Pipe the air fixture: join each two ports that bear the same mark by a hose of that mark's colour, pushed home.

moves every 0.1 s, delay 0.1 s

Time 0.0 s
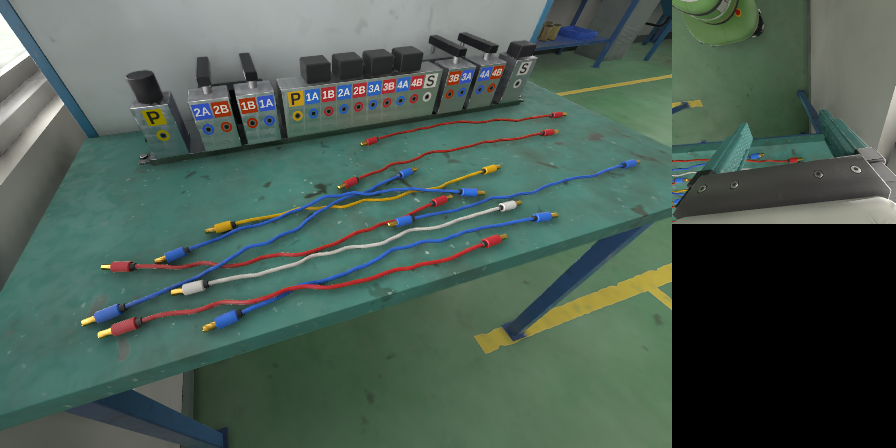C546 R445552232500600500408500461094e485506162 E477547

hold
E510509
E534531
E563556
E581572
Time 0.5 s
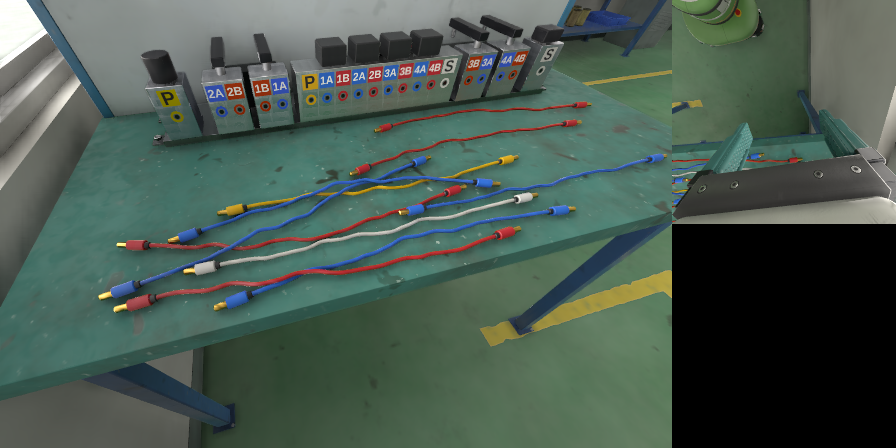C552 R445549240500600500404500473094e477504165 E484553

E577569
E553548
hold
hold
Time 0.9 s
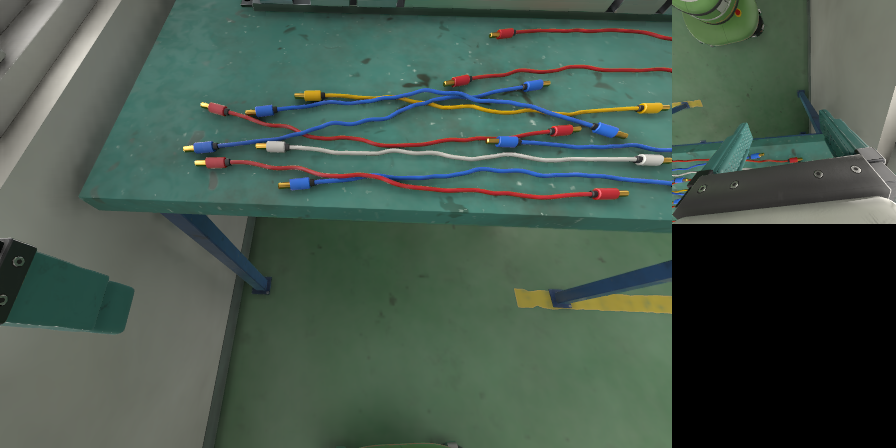C566 R450545257500600500400500499094e461500176 E499566

hold
hold
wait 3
R500497500
R500492500e500492500
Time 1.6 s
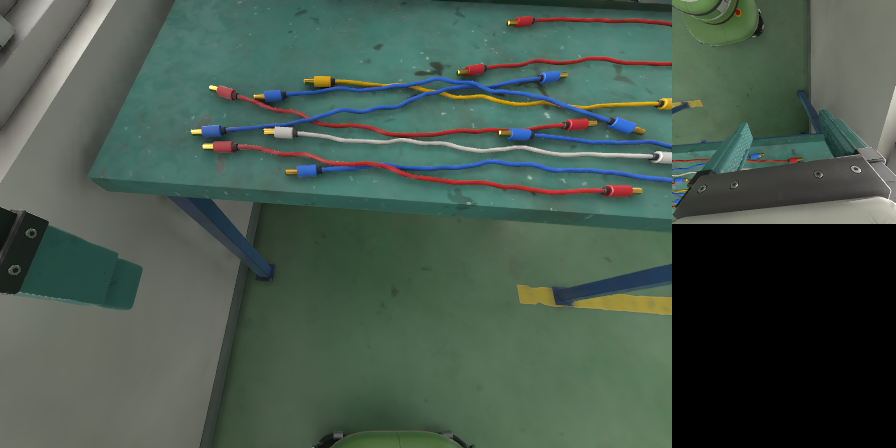C567 R450545258500600500400500500094e460499177 E500567

R500485500e500485500
R500480500e500480500
R500476500e500478500
R500473500e500476500
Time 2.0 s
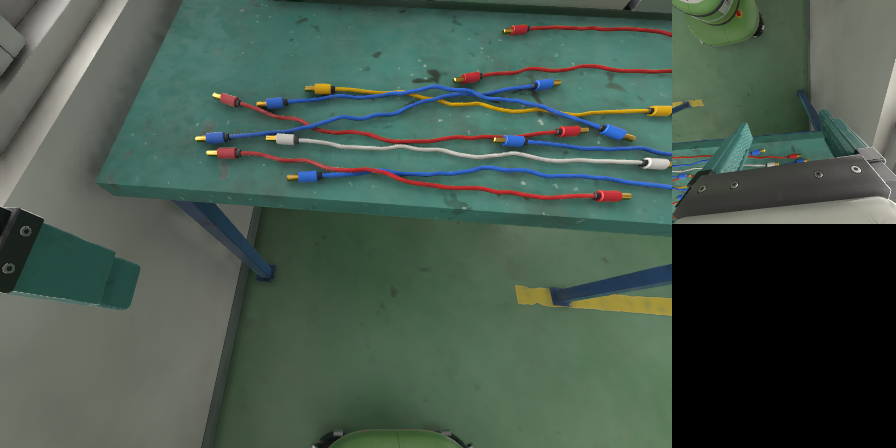C567 R450544258500600500400500500094e460498177 E500567

R500474500e500476500
R500476500e500477500
R501477500e500478500
R501478500e500478500
